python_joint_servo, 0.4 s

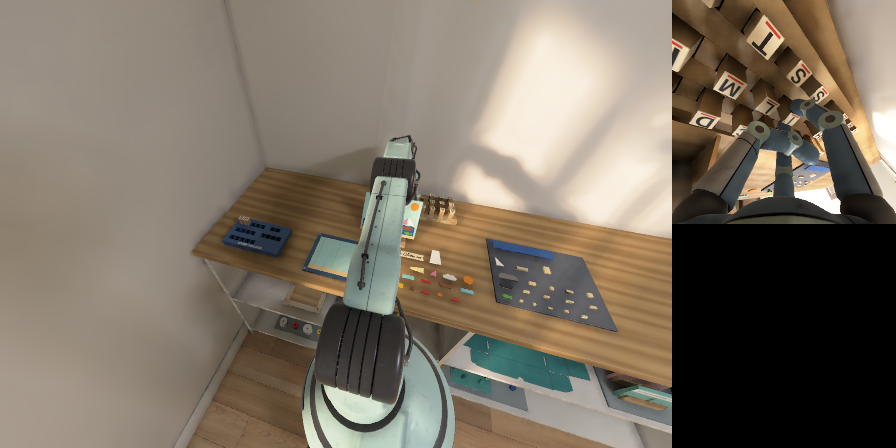R joints 89 76 36 -16 64 80, -85 -733 51, -33 -10 -94, -89 -28 34, 26, tips 0 28 102, 16 8 151, -15 9 151. Torso joints 314. Base. Head -73 46. Camera -8 133 728, 20 -67 -72, -96 -28 0
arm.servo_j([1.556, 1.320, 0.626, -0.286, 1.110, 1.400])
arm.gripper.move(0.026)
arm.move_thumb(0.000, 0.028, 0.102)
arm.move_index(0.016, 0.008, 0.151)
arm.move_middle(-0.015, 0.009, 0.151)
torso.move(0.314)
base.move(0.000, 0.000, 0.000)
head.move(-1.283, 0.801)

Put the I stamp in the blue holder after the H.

arm.servo_j([1.562, 1.243, 0.659, -0.279, 1.147, 1.372])
arm.gripper.move(0.012)
arm.move_index(0.011, 0.007, 0.149)
arm.move_middle(-0.010, 0.009, 0.149)
head.move(-1.281, 0.800)
